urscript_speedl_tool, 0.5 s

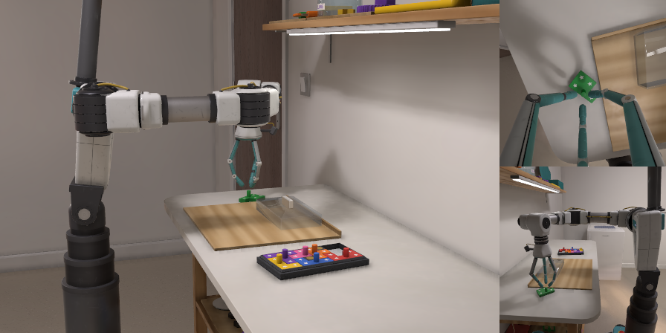R -8 448 1981, -1 100 0, -45 -1 -89, 26, tips 0 -19 199, 17 10 199, -16 9 199. Camera 506, 0 19 98, 100 1 0

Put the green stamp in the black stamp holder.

speedl(in_tool([0.002, 0.004, 0.011, 0.00, 0.00, 0.00]), a=5)
rq_move(218)
set_thumb([0.000, 0.000, 0.000])
set_index([0.000, 0.000, 0.000])
set_middle([0.000, 0.000, 0.000])
